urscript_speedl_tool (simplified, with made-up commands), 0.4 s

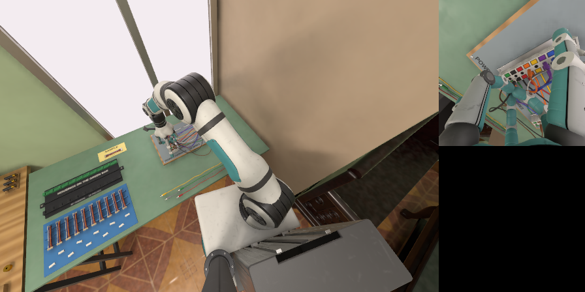R -286 758 492, 8 99 -11, 82 0 57, 1, tips 0 -7 132, 99 -32 140, 5 6 131, -7 8 134, -99 -32 140. Base. Camera 832, 0 85 52, 100 0 0

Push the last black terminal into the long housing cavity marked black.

speedl(in_tool([0.003, -0.004, 0.010, 0.00, 0.00, 0.00]), a=5)
rq_move(255)
set_thumb([0.000, 0.000, 0.000])
set_index([0.001, -0.003, -0.002])
set_middle([0.000, 0.000, 0.000])
set_ring([0.000, 0.000, 0.000])
set_little([0.000, 0.000, 0.000])
set_base([0.000, 0.000, 0.000])
